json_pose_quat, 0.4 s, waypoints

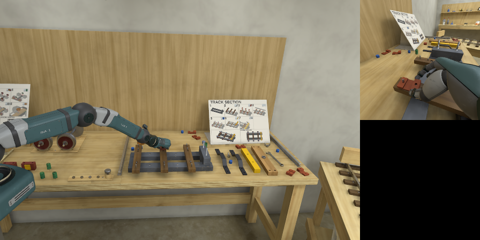R 765 -426 65, 63 18 -75, 26 -97 -1, 16, tips 18 24 125, 23 66 126, 7 45 62. Base. Camera -554 -719 781, 92 14 -37, 16 -99 4
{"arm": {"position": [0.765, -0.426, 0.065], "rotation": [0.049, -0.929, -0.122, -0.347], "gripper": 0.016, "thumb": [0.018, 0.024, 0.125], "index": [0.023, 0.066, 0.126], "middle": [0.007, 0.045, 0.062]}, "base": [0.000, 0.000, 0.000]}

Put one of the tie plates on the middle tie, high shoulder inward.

{"arm": {"position": [0.766, -0.426, 0.069], "rotation": [0.050, -0.929, -0.122, -0.346], "gripper": 0.031, "thumb": [0.015, 0.015, 0.125], "index": [0.016, 0.078, 0.126], "middle": [0.007, 0.044, 0.068]}}
